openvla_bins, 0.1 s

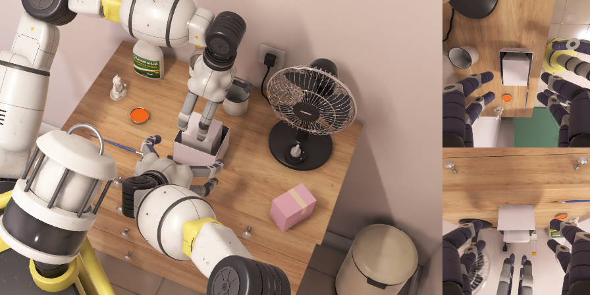R -107 40 1862, 27 -24 93, -92 -35 17, 172, tips 29 -99 234, 29 98 234, -29 98 234, -29 -98 234. L -55 -105 1868, -20 52 83, -36 75 -56, 120, tips 29 75 235, 29 -70 235, -29 -71 235, -29 70 235. Camera 1698, 6 -57 -82

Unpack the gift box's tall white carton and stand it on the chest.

130 126 137 129 128 127 218 128 128 128 128 128 128 128 128 128 128 128 128 128 132 135 128 128 128 159 128 128 128 128 128 128 128 128 128 128 128 128
